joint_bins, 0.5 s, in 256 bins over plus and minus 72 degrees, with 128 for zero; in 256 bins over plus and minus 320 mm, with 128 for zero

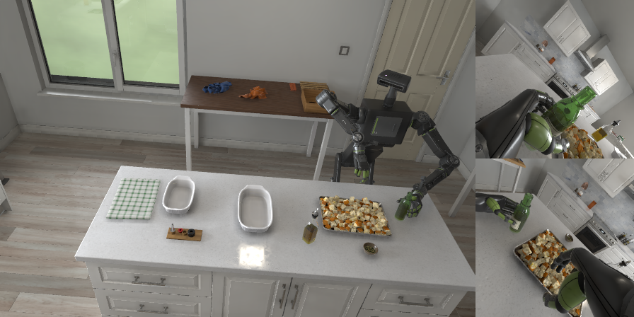R joints -38 134 32 115 81 -36 57, 505 -228 153, 3 0 -100, 98 21 3, 48, tips 15 16 124, 24 78 125, 6 78 125, -10 41 66, -21 39 60. L joints 59 31 -84 83 124 24 30, 633 1 81, 34 -94 -5, -94 -34 -4, 69, tips 15 -8 125, 21 -90 126, 4 -92 125, -12 -91 122, -27 -92 108. Torso joints 451. Base. Camera 2077 -904 1367, -81 -1 -59, -5 100 6

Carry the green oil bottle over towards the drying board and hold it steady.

128 128 128 128 128 128 128 127 128 128 128 128 128 128 128 128 128 128 128 128 128 128 128 129 117 128 118 129 128 127 113 128 124 127 128 130 128 128 130 128 128 129 128 128 129 128 128 128 128 128
